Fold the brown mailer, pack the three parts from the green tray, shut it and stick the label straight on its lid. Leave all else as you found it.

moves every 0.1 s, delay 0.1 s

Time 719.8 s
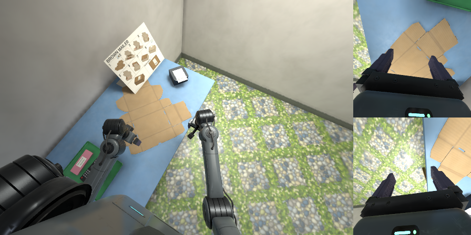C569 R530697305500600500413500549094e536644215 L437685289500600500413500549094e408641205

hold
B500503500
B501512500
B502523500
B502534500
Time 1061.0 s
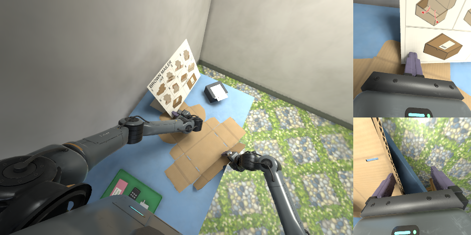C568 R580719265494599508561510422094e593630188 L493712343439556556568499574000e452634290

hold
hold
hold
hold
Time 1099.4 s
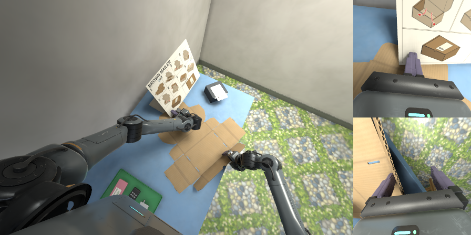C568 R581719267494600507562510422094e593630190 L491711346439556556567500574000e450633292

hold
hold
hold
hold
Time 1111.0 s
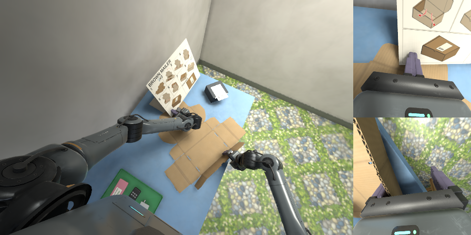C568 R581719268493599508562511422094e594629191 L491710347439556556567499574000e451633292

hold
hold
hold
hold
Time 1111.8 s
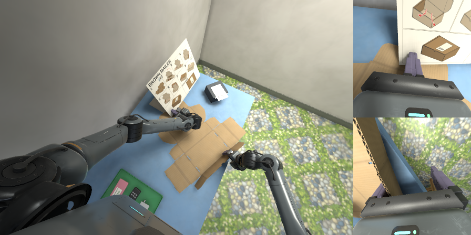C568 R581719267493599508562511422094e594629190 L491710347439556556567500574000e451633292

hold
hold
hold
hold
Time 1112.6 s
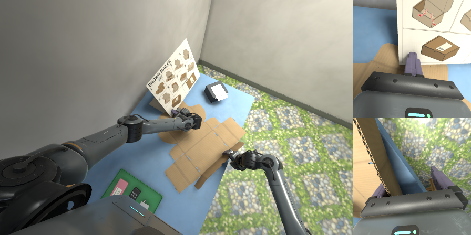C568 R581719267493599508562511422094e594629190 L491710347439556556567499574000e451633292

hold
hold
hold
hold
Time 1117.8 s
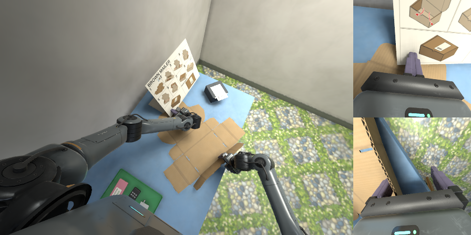C568 R574718262498600502562503422094e592631191 L490710347439556556567499574000e450633293

R505507492
hold
hold
hold
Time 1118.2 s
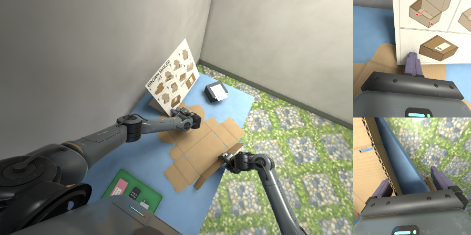C568 R574718262498600502562503422094e592631191 L490710347439556556567499574000e450633293

hold
hold
hold
L489504507
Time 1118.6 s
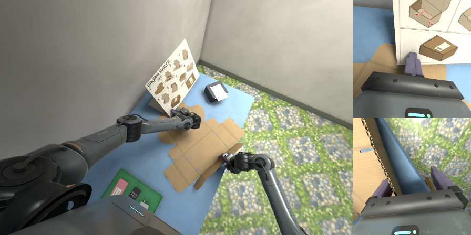C568 R574718262498600502563503422094e592631191 L490710347439556556567499574000e450633293

hold
hold
hold
hold
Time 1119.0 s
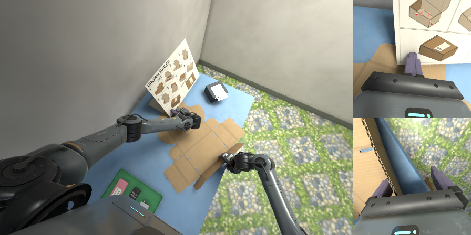C568 R574718262498600502562503422094e592631191 L490710347439556556567499574000e450633293

hold
hold
hold
hold
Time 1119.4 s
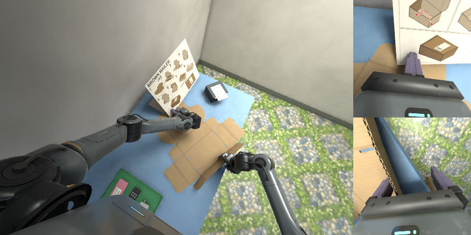C568 R574718262498600502562503422094e592631191 L490710347439556556567499574000e450633293

R505507492
hold
hold
hold
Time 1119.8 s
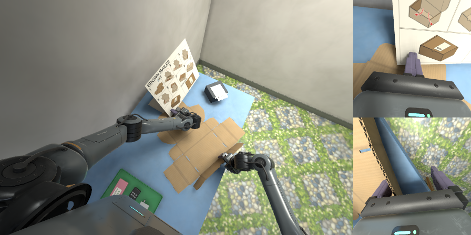C568 R574718262498600502562503422094e592631191 L490710348439556556567499574000e450633293

hold
hold
hold
hold
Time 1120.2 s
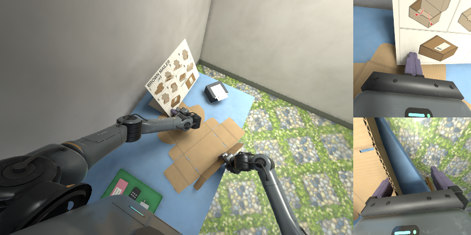C568 R574718262498600502562503422094e592631190 L490710348439556556567499574000e450633293

hold
hold
hold
L489505507
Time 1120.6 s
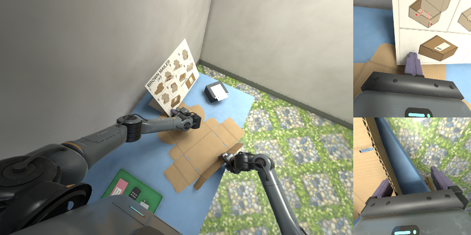C568 R574718262498600502563503422094e592631191 L490710348439556556567499574000e450633293

hold
L488505508
R506507491
hold
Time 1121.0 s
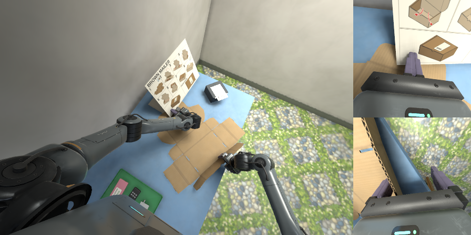C568 R574718262498600502563503422094e592631191 L490710348439556556567499574000e450633293

R506508491 L487505508
L487505509
L486505509
R507508490
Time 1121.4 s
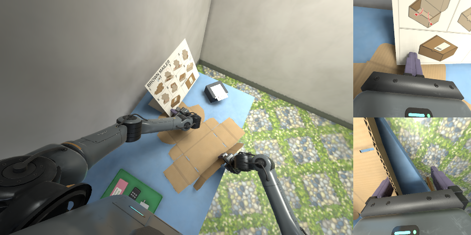C568 R574718262498600503562504422094e592631190 L490710348439556556567499574000e450633293

L486505510
L485505510
hold
hold
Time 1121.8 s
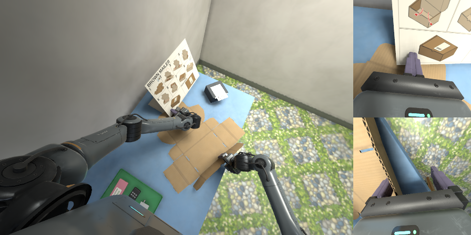C568 R574718262497600503563504422094e592631190 L490710348439556556567499574000e449633293

L485506510
hold
hold
hold
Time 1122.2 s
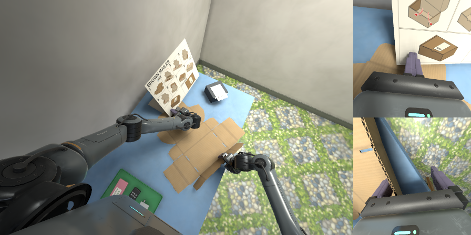C568 R574718262497600503563504422094e592631190 L490710348439556556567499574000e450633293

hold
hold
hold
hold
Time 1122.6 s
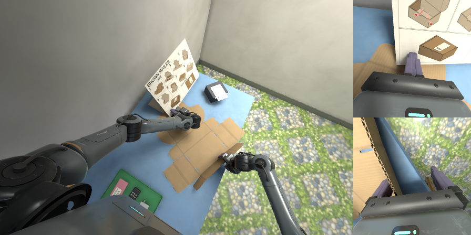C568 R574718262497600503563504422094e592631190 L490710348439556556567499574000e450633293

hold
hold
hold
R507508489
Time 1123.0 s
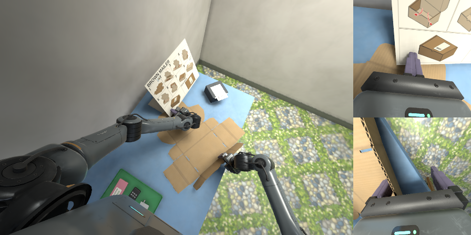C568 R574718262498600503563504422094e592631190 L490710348439556556567499574000e450633293

hold
hold
hold
hold
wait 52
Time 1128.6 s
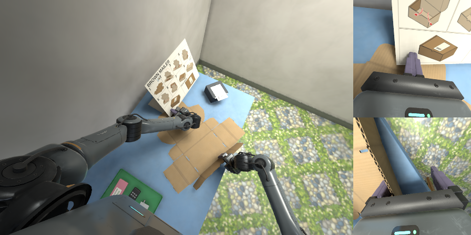C568 R574718262498600503563504422094e592631190 L490710348439556556567499574000e450633293

L485506509
R508508489
hold
R508508488 L484506510
hold
R509508488
L483506511
R509508487
hold
hold
R510508486 L482506512
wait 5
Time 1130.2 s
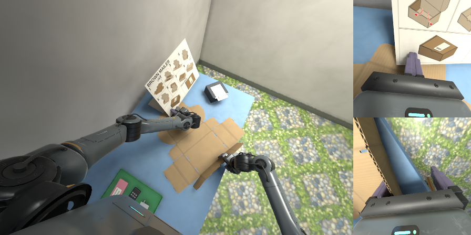C568 R574718262497600504563505422094e592631189 L490710348440557556568499574000e449633293

hold
hold
hold
hold
hold
hold
hold
hold
R511508487
hold
hold
hold
hold
hold
L483506513
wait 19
R512508487
hold
hold
hold
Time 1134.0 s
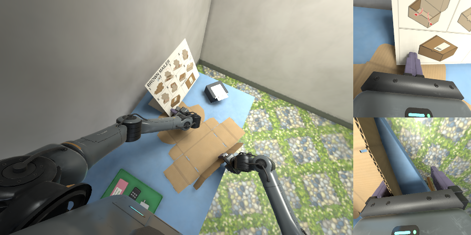C568 R574718262497600504563505422094e592631189 L490710348439556556567499574000e450633293

L484506513
hold
hold
hold
hold
hold
hold
hold
hold
R512508488
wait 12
L484506513
hold
hold
hold
hold
hold
hold
hold
L484506514
R513508488
hold
hold
R513508487
hold
hold
hold
hold
hold
hold
hold
hold
hold
hold
hold
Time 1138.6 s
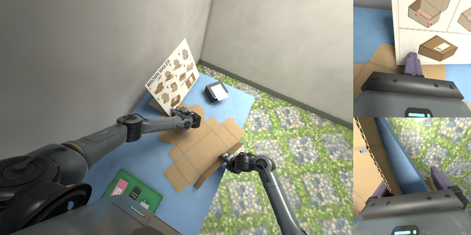C568 R574718263496600504563505422094e593630190 L490710348439556556567499574000e450632293

hold
hold
L484506514
R514508487
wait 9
R514508488
hold
hold
hold
hold
hold
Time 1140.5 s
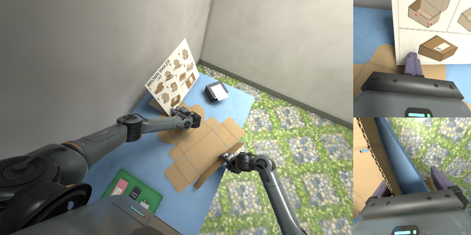C568 R574718263496600504563505423094e593630190 L490710349439556556567499574000e450632293

L484506514
hold
hold
hold
L485506514
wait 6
L485506514
hold
hold
hold
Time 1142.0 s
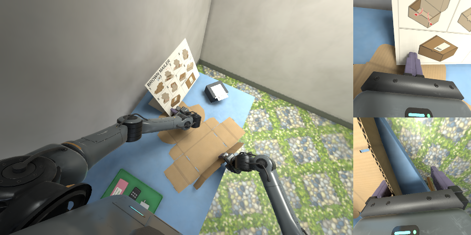C568 R574718263496600504563505423094e593630190 L490710349439556556567500574000e450632293

hold
hold
hold
R514508488 L485506514
hold
hold
L485506514
hold
hold
hold
hold
hold
hold
L485506514
hold
R514508487
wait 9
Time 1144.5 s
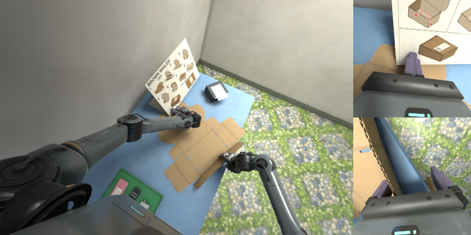C568 R575718263496600504563505422094e593630190 L490710349439556556567500574000e451632293

hold
hold
hold
hold
R514508487
hold
R514509487
hold
hold
hold
hold
R514509487
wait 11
R514509487
hold
hold
hold
R515509487
hold
hold
hold
L486506514
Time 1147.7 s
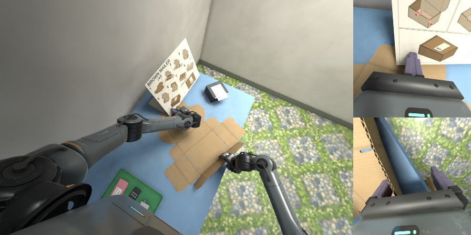C568 R575718263496600504563506423094e593630190 L490710349439556556567499574000e451632293

hold
hold
hold
hold
hold
R515509487
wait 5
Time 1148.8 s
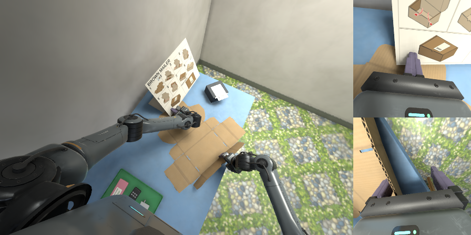C568 R575718263496600504563506423094e593630190 L490710349439556556567500574000e451632293

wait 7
R515509487
hold
hold
hold
L486506514
hold
hold
hold
R515509487
